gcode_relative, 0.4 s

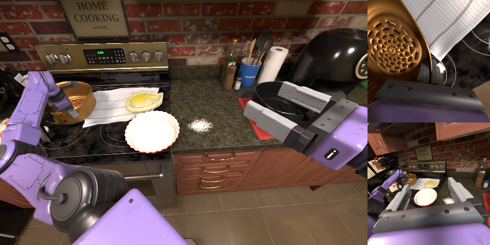R 373 75 425, 25 97 -7, 97 -25 -1, 94. L 170 831 75, 15 11 -98, -14 -98 -13, 8. Camera 111 54 588, 52 45 -72, 65 -76 0

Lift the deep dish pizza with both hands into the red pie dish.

T2 G91 G1 X0.3 Y0.3 Z-2.3 A-0.8 B-0.4 C0.0 S34.0
